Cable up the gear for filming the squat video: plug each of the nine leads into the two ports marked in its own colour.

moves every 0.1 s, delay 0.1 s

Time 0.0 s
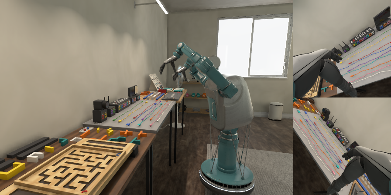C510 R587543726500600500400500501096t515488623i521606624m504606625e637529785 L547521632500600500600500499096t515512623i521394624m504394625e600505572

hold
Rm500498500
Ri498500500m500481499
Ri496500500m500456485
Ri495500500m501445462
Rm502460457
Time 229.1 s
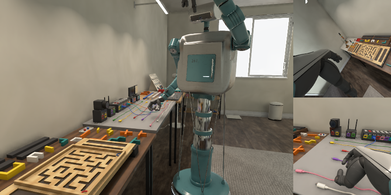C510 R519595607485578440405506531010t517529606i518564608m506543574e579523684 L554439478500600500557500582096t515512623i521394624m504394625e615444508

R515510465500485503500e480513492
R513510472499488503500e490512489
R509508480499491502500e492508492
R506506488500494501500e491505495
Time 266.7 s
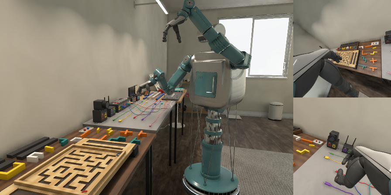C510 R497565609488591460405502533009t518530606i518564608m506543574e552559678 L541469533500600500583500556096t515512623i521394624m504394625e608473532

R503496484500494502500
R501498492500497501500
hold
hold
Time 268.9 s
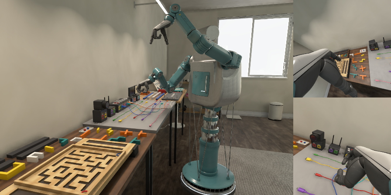C510 R492564651480591463412500547009t518530606i518564608m506543574e560558710 L519469572500600500593500537072t515512623i516394624m506456574e585473557

B486465427
B486465427
B487466430
B488469436
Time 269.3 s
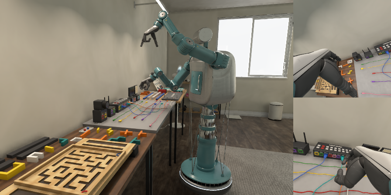C510 R499564707472591468426500567009t518530606i518564608m506543574e576558743 L505469624500600500599500513072t515512623i516394624m506456574e566473588

B489473443
B491477452
B494482463
B496488475
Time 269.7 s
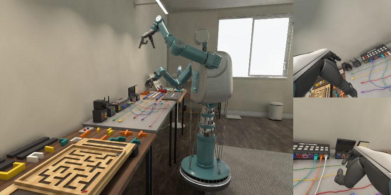C510 R508564734468590472435500576009t518530606i518564608m506543574e592558763 L504469651500600500600500500072t515512623i516394624m506456574e558473612

B498495488
B500497493
B503494486
B504487473
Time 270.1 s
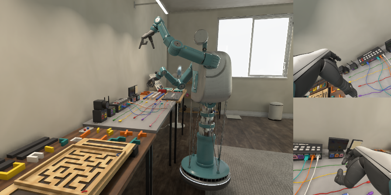C510 R510564741467591474438500579009t518530606i518564608m506543574e595558768 L503469657500600500600500496072t515512623i516394624m506456574e556473617

B505480460
B506475449
B507471439
B508468433
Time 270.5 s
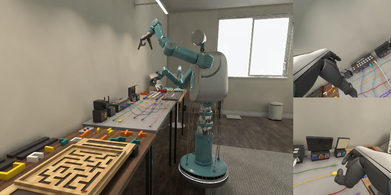C510 R519564771463591479451500587009t518530606i518564608m506543574e608558784 L499469690500600500598500481072t515512623i516394624m506456574e546473642

B508465429
B508464427
B508465427
B507467430
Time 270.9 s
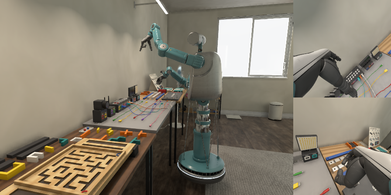C510 R541564813459591488472500596009t518530606i518564608m506543574e630558806 L503469739500600500591500460072t515512623i516394624m506456574e538473681

B507470436
B506474445
B506479454
B504484465
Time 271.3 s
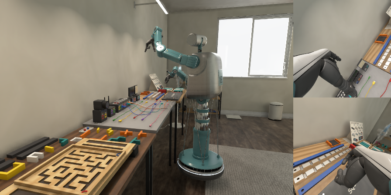C510 R565564841458591495489500599009t518530606i518564608m506543574e651558818 L514469775500600500583500444072t515512623i516394624m506456574e538473711

B503489478
B501495491
hold
hold
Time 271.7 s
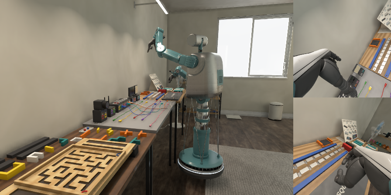C510 R571564847458591497493500600009t518530606i518564608m506543574e656558821 L518469783500600500581500441072t515512623i516394624m506456574e539473719

hold
hold
hold
L498502501501500500500
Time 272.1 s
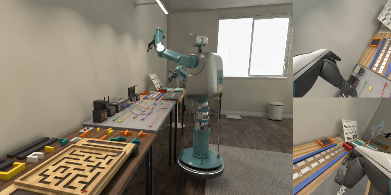C510 R571564847458591497493500600009t518530606i518564608m506543574e656558820 L518469782500600500581500441072t515512623i516394624m506456574e539473718

L495508504503500500500
L490517509505500499500e491513494
L485527514508500498500e487522490
L483538518511501497500e484530488
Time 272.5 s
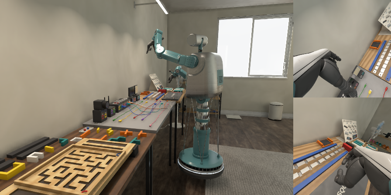C510 R571564847458591497493500600009t518530606i518564608m506543574e656558820 L513478787502600509581504441072t515512623i516394624m506456574e535479716

L483549520513501496500e483541486
L487557520514502494500e483544480
L493568517515502492500e484550473
L496581508514500489500e486553465
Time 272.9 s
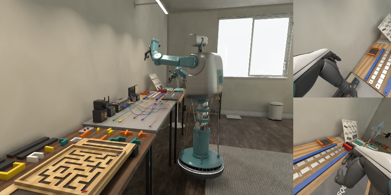C510 R571564847458591497493500600009t518530606i518564608m506543574e656558821 L509500795510596527580508440072t515512623i516394624m506456574e528498708

L501592497511497486500e491556458
L511597487509496483500e497554453
L511594476507494484500e502549450
L495583463504489491500
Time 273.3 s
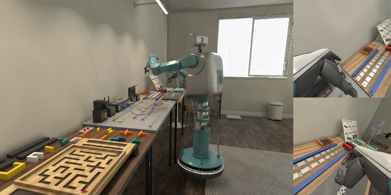C510 R571564847458591497493500600009t518530606i518564608m506543574e656558820 L512539791528587541584498446072t515512623i516394624m506456574e526520688

L483572453501485498500
L483561451500485501500
L490552453499488502500
L496544457499491502500
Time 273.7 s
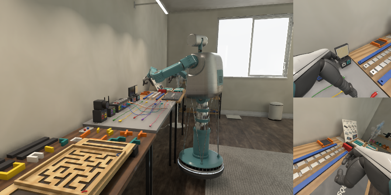C510 R571564847458591497493500600009t518530606i518564608m506543574e656558821 L506566771520586546593498464072t515512623i516394624m506456574e532532668

L500535463499493502500
L502526471499495502500
L503517480499497501500
L502510488
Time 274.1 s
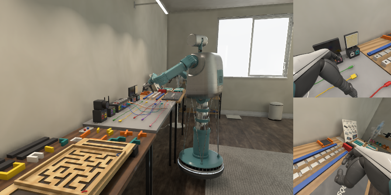C510 R571564847458591497493500600009t518530606i518564608m506543574e656558821 L506578758514587547596500471072t515512623i516394624m506456574e536536656

hold
hold
hold
L497503501t500495501i500504501
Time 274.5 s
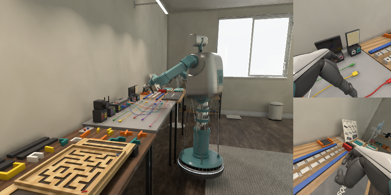C510 R571564847458591497493500600009t518530606i518564608m506543574e656558821 L506579757514587547596500472072t515512623i516394624m506456574e537536655

L494506502t500490502i500510502
L490511503t500487501i500512501
L486516504t500489499i500513496
L482521505t500490494i500511491
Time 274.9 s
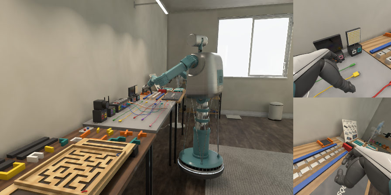C510 R571564847458591497493500600009t518530606i518564608m506543574e656558821 L502584758514587547596500472051t516499624i516409625m506456574e537537657

L479524506t500489487i500512484e499505514
L478525506t500489484i500511486e498505516
L479525506t501491488i501510492e499506517
L481523506t501489493i501510497
